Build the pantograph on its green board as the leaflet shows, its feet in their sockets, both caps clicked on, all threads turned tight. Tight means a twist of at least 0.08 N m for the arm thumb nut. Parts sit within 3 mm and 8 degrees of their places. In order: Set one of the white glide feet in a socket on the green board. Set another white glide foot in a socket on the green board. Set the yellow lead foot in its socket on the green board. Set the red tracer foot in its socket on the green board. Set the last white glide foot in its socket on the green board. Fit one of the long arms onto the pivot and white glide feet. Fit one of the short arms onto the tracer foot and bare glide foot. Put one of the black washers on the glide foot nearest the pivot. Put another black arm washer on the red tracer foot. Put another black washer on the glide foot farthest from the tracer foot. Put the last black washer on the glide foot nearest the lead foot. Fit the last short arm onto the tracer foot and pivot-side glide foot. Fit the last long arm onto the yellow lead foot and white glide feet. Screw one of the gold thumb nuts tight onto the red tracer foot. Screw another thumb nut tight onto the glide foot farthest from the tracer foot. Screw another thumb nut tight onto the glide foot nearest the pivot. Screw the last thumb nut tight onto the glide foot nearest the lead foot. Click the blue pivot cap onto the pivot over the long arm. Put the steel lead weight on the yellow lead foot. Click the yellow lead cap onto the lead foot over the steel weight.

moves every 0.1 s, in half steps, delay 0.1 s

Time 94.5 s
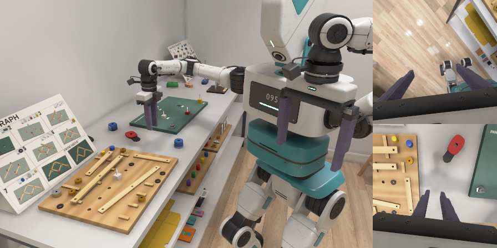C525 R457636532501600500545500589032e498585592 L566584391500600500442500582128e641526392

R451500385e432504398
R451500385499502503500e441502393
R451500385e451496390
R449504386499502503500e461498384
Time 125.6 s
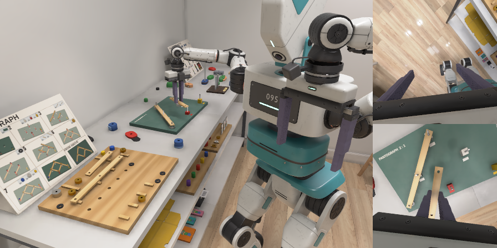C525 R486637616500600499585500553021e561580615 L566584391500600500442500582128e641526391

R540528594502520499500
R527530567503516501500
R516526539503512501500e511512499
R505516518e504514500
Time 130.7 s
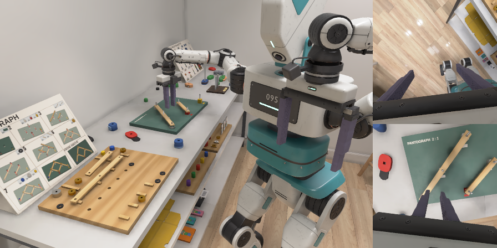C525 R473636593500600501564499577032e544580615 L566584391500600500442500582128e641526392

R470500374500470500500
R476500373500470500500
R482500372497470499500
R487500372497470499500
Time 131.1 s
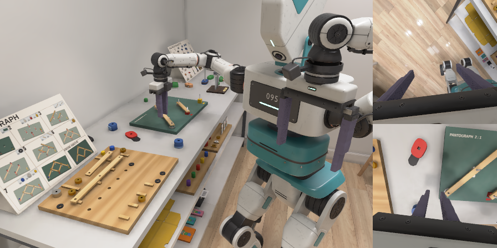C525 R467636565500600501544499590032e525580610 L566584391500600500442500582128e641526391

R490500370498470501500
R494500370498470501500
R500500371498468501500
R505500372498468501500
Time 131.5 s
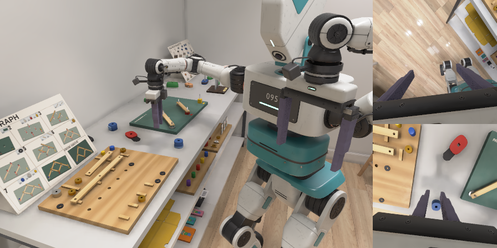C525 R465636537500600501523499597032e505583598 L566584391500600500442500582128e641526391

R510500372498470501500
R513500370500470500500e428506403
R513500370500470500500
R514502372498472501500
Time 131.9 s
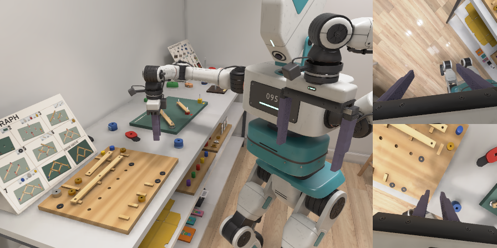C525 R467637508500600501499499600032e487586578 L566584391500600500442500582128e641526391

R514508372497472499500
R511522378497472499500
R507538388498470501500
R504546415498472501500
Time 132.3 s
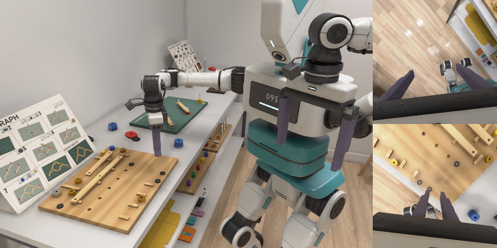C525 R470639480501600501477499597032e478587553 L566584391500600500442500582128e641526392

R501542449498480501500
R498528476498488501500
R498512492
hold
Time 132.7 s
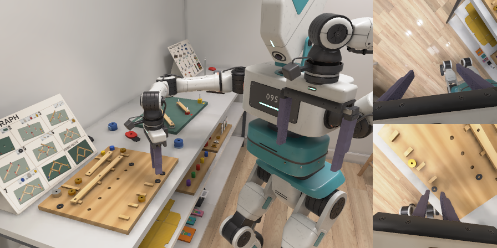C525 R470647467500600501462499592032e476591540 L566584391500600500442500582128e641526392

hold
hold
R500502500
R500518500
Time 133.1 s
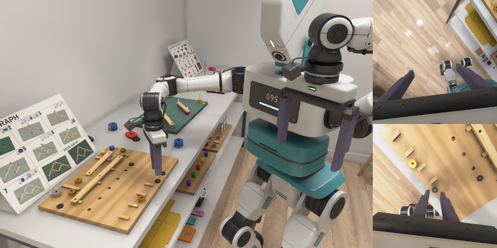C525 R470647467500600501462499592032e476591541 L566584391500600500442500582128e641526391

R501534502
R501542502
R500542500
R500532500
